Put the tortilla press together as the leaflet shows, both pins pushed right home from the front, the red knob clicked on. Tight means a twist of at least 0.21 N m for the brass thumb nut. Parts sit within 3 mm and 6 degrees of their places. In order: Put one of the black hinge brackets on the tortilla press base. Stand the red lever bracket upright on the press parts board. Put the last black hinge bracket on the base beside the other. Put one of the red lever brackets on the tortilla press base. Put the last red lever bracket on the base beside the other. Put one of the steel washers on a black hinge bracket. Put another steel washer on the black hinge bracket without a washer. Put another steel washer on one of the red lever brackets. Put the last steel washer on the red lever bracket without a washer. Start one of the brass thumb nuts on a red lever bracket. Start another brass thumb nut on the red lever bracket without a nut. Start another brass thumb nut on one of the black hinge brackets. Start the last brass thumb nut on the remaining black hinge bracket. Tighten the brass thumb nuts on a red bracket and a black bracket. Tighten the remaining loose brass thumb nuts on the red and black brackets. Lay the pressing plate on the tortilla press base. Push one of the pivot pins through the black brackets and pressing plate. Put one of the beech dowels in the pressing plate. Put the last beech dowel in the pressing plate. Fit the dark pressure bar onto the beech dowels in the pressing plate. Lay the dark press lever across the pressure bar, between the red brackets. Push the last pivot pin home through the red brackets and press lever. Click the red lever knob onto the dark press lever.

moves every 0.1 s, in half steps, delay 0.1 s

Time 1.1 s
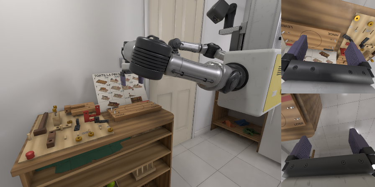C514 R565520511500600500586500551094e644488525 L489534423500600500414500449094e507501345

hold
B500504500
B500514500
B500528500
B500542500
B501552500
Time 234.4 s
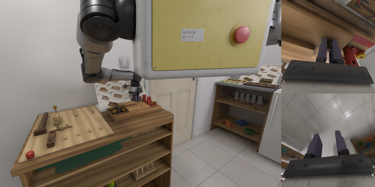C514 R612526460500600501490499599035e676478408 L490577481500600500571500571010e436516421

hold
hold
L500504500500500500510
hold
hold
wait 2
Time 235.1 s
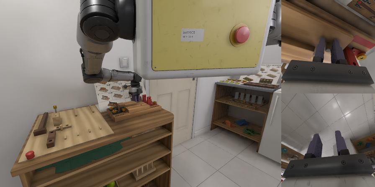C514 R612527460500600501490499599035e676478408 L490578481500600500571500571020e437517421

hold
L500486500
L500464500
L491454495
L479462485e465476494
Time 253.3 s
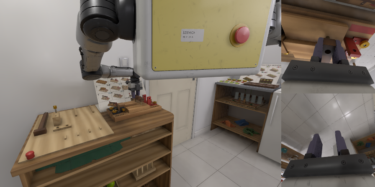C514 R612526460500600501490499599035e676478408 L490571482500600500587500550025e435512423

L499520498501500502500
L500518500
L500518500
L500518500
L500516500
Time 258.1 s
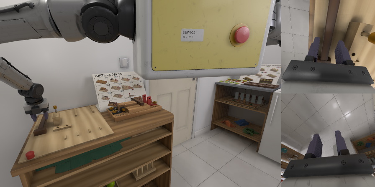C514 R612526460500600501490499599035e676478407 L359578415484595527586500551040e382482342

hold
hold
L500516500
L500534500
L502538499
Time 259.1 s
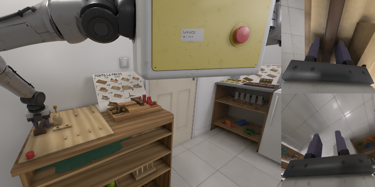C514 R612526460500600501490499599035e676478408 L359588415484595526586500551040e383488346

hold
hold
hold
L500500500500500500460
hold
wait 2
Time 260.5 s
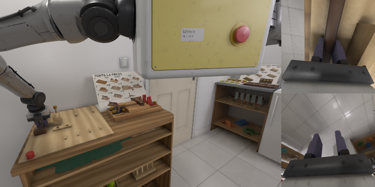C514 R612526460500600501490499599035e676477408 L359589416484595527586500551023e383488347

L502448499
L509420505500494500500
L521404511500488500500
L542402520502480499500
L562412525502474499500
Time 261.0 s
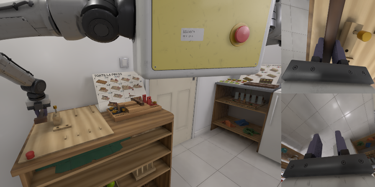C514 R612526460500600501490499599035e676477407 L363570417482595525583501556023e382480341

L582428534499468498500
L595442540499464498500
L606458546500462500500
L611470547500460500500
L615480547500458500500
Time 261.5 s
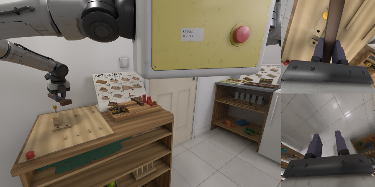C514 R612527460500600501490499599035e676478408 L387554427475595519561500580023e382479343

L613488546500458500500e511546588
L613496546500456500500e518546600
L613500546500456500500
L615504545500456500500
L615508545500456500500
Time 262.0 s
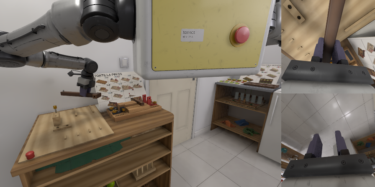C514 R612526460500600501490499599035e676478408 L417552440470595507523500597023e385491367

L615510545500456500500
L614512543500456500500
L614514543500458500500e575544597
L615516545500460500500e577522597
L615518545502462499500e579498598
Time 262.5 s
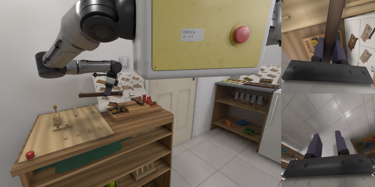C514 R612526460500600501490499599035e676478408 L448555452469595494482500598023e402506396

L613518546502464499500e584488594
L612518544500468500500e591496583
L612518544500472500500e596508570
L602516541502480499500
L589514536502488499500
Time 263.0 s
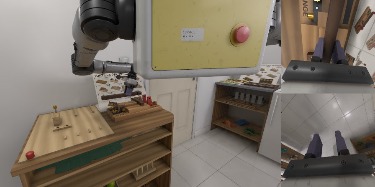C514 R612526460500600501490499599035e676478408 L476560464472595486455500589023e425506420

L564510526
L541506516
L518502508
hold
hold
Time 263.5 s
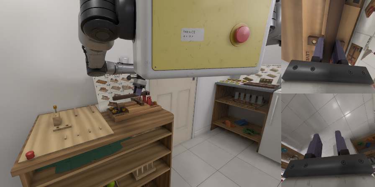C514 R612526460500600501490499599035e676478408 L492562470473595485450500587023e440508427

hold
L500500500
L501500502501500502500
L501504502507498506500
L503508503513498510500
L503508501510500509500
L500506500
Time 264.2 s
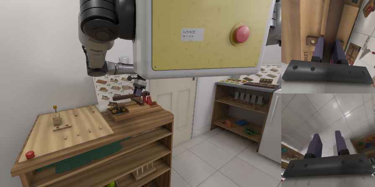C514 R612526460500600501490499599035e676478408 L492563471470595489450494586023e441509427

L499504498
L501502497499500498500
L501502497494500496500
L500504500491500495500
L501508502490500495500
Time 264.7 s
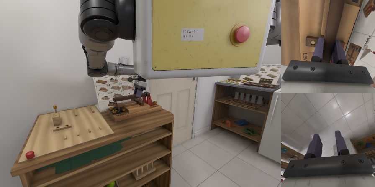C514 R612526460500600501490499599035e676478408 L492565470469595489450494586023e441509427

L501512502492500497500
L501514502495500498500
L498516501
L498516501
L500514500
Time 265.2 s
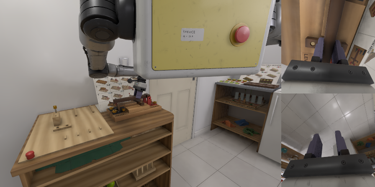C514 R612526460500600501490499599035e676478408 L492567471472595484450500586023e443511427

L500510500
L500508500
hold
hold
L500500500500500500510
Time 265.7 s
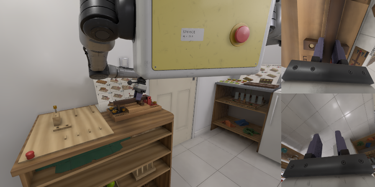C514 R612526460500600501490499599035e676478408 L492571471472595484450500586023e443512427

L500500500500500500509
hold
hold
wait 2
L500496500
L500476500
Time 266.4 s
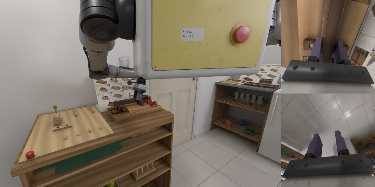C514 R612526460500600501490499599035e676478408 L492571471472595484450500586032e443512427

L497456499
L483454496e475472503
L464464491502500499500e456462498
L433474483504504494500e426460482
L409482476505508490500e401470457
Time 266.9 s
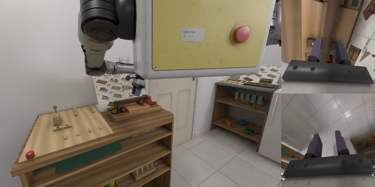C514 R612526460500600501490499599035e676478407 L489562470473595485450500587032e437506427

L391488470505510485500
L389492469508512482500
L389498469509514479500
L389498469508516477500
L387500469508516477500
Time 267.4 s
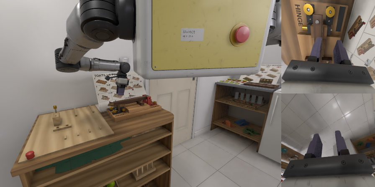C514 R612526460500600501490499599035e676478407 L461558462486599494459500591032e409501408

L389500470508516476500
L389502469507516474500e434472399
L389502469507516474500e445470403
L389502469507518474500e457472412
L391502468507518474500
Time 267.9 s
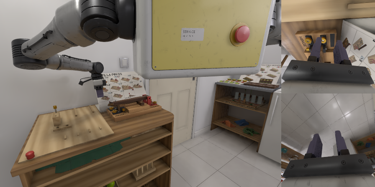C514 R612526460500600501490499599035e676478407 L430559453509600502474501597032e390494381

L391500468505516474500
L390502466503516475500
L391502468504516477500
L388502467502516478500
L388502467501514480500
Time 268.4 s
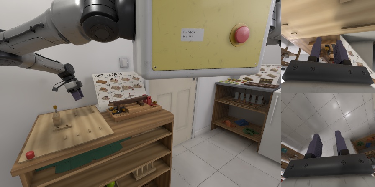C514 R612526460500600501490499599035e676478407 L400559443533594503489500599032e384490364

L391500468502512482500
L400502470501508487500
L414502474501506491500
L437502482
L459502488
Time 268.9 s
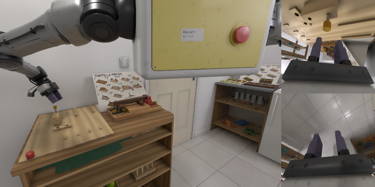C514 R612526460500600501490499599035e676478408 L372559434547588501499500600032e385492365

L481502495
hold
hold
L503518501
L503536501e505510513
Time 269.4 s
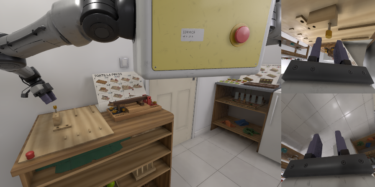C514 R612526460500600501490499599035e676478408 L367559433547588501499500600032e385493366

L503540501
L501534502
L500530500
L502522499
L500512500
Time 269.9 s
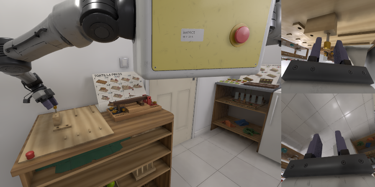C514 R612526460500600501490499599035e676478408 L367569433547588501499500600032e387497370

L500504500
hold
hold
hold
L500500500498500501468
hold
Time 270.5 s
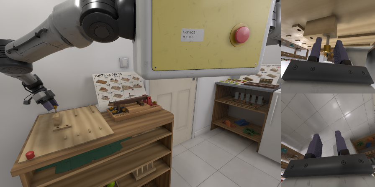C514 R612526460500600501490499599035e676478408 L367570433547588501499500600032e387497370

L500500500500500500500
L500500500
hold
hold
hold
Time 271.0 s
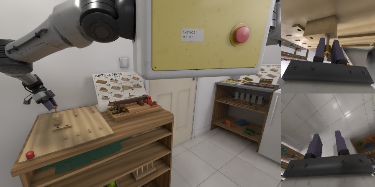C514 R612526460500600501490499599035e676478408 L367570433547588500499500600017e388497370

hold
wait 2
L500480500
L500458500
L498448501
L498446501
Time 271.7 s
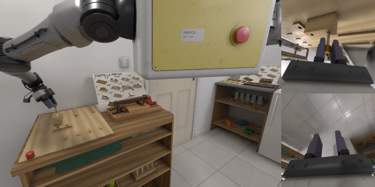C514 R612526460500600501490499599035e676478408 L367566433547589500499500600016e386495368

L500448500
L501452502
L509464512
L521474522
L548482530500504504500
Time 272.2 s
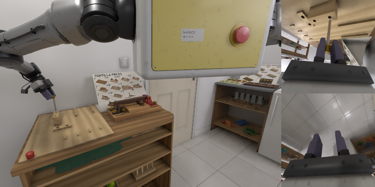C514 R612526460500600501490499599035e676478408 L368553434547589500499500600016e385490365

L573488533501508513500e497486497
L593494530501514519500e497484497
L606498525503518525500
L611502521505520528500
L610504517505522530500
